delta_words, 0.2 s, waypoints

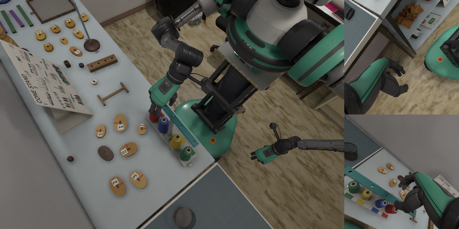R 19 624 304, 5 100 4, -76 6 -64, 41, tips 15 19 124, 24 75 126, 7 75 125, -10 40 66, -21 39 60. L 538 982 228, 30 94 15, 86 -33 38, 30, tips 15 -24 124, 24 -69 125, 7 -69 126, -10 -40 66, -22 -39 59. Base. Camera 1698, 7 91 41, 100 -7 0

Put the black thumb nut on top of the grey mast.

R right 0 tipaway 0t500500500i500500500m500500500r500501499l500500500 L right 0 tipaway 0 open 1t500500500i500500500m500500500r500500500l500500500 B500485500
